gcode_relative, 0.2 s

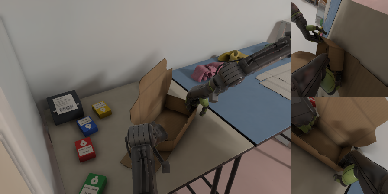R 541 -23 48, 2 -10 -99, 92 40 -3, 16, tips 15 26 124, 15 70 125, 6 44 75, -10 40 66, -21 39 60. L 535 199 1, 49 9 -87, -15 99 2, 0, tips 10 -33 109, 20 -46 105, 7 -46 62, -10 -43 54, -22 -42 50. Base. Camera 70 495 616, 69 -42 -59, -54 -84 -3

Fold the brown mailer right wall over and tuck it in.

T1 G91 G1 X1.8 Y-1.7 Z-2.4 A1.4 B0.3 C0.3 S16.6
T1 M100 (index) 0.2 -1.5 -0.7
